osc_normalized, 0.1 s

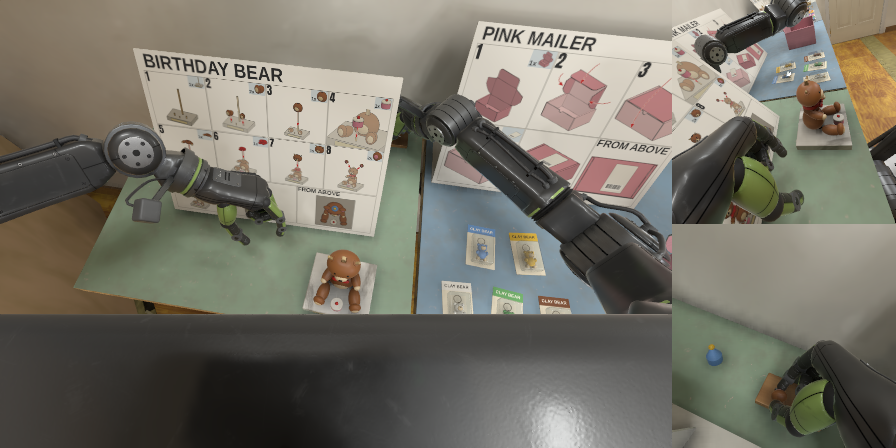R 569 -106 23, 4 43 -90, 99 -11 -1, 3, tips 16 33 123, 16 60 124, 6 43 72, -10 40 64, -22 39 58. L 291 127 99, -32 -15 -94, -24 97 -7, 28, tips 15 -17 124, 15 -77 125, 6 -44 75, -10 -40 66, -21 -39 60. Base. Head 0 66. Camera 82 1 612, 41 0 -91, 0 -100 0

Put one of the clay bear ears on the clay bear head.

[0.000, 0.000, 0.000, 0.000, 0.000, 0.000, 1.00, 0.000, 0.000, 0.000, 0.002, 0.006, 0.003, 0.001, 0.000, -0.009, 0.000, 0.000, -0.011, 0.000, 0.000, 0.000, 0.000, 0.000, 0.000, 0.000, 0.000, 0.000, 0.41, 0.000, 0.000, 0.000, 0.000, 0.000, 0.000, 0.000, 0.000, 0.000, 0.000, 0.000, 0.000, 0.000, 0.000, 0.000, 0.000, 0.000, 0.000, 0.000, 0.000]
